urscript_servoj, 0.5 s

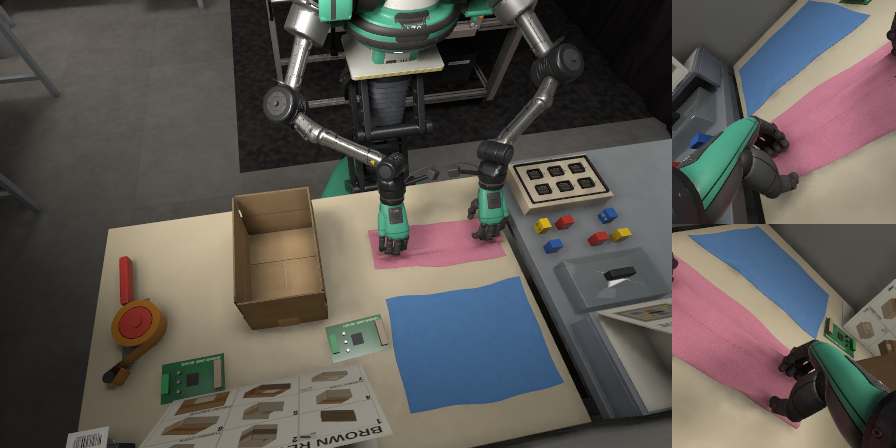R joints 43 30 -54 92 27 -75 48, 534 -114 825, -13 0 -99, 99 -1 -13, 39, tips 15 20 125, 21 74 125, 4 74 125, -12 75 122, -27 77 109. L joints 57 36 -72 92 35 -69 58, 531 113 824, -14 1 -99, -99 0 14, 40, tips 14 -19 124, 21 -74 125, 4 -74 125, -12 -75 122, -27 -76 109. Torso joints 298. Base. Camera 983 -354 1711, -50 9 -86, 17 99 0
servoj([0.7576, 0.5312, -0.9421, 1.6072, 0.4641, -1.3011, 0.8425]) # right
rq_move(151) # right
set_thumb([0.015, 0.020, 0.125]) # right
set_index([0.021, 0.074, 0.125]) # right
set_middle([0.004, 0.074, 0.125]) # right
set_ring([-0.012, 0.075, 0.122]) # right
set_little([-0.027, 0.077, 0.109]) # right
servoj([0.9884, 0.6278, -1.2628, 1.6109, 0.6139, -1.2074, 1.0194]) # left
rq_move(149) # left
set_thumb([0.014, -0.019, 0.124]) # left
set_index([0.021, -0.074, 0.125]) # left
set_middle([0.004, -0.074, 0.125]) # left
set_ring([-0.012, -0.075, 0.122]) # left
set_little([-0.027, -0.076, 0.109]) # left
set_torso([0.298])
set_base([0.000, 0.000, 0.0000])

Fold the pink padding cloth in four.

servoj([0.7559, 0.5281, -0.9440, 1.6023, 0.4606, -1.2971, 0.8433]) # right
set_thumb([0.015, 0.020, 0.124]) # right
set_index([0.021, 0.073, 0.125]) # right
set_ring([-0.012, 0.074, 0.122]) # right
set_little([-0.027, 0.076, 0.109]) # right
servoj([0.9811, 0.6270, -1.2649, 1.6063, 0.6073, -1.1991, 1.0212]) # left
set_thumb([0.015, -0.020, 0.124]) # left
set_ring([-0.012, -0.074, 0.122]) # left
